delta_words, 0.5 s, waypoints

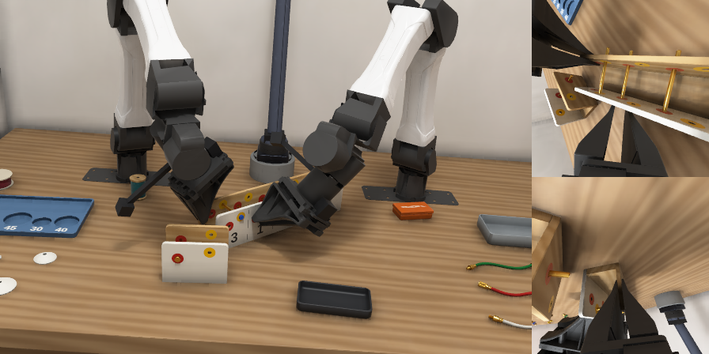R -84 469 863, 42 84 35, -62 -1 78, 6. L 20 461 860, -63 77 -10, 63 58 50, 17. Camera 509, 3 41 91, 100 -6 0

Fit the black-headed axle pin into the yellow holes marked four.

R right 0 tipaway 0 close 6 L right 4 near 5 tipaway 0 close 17
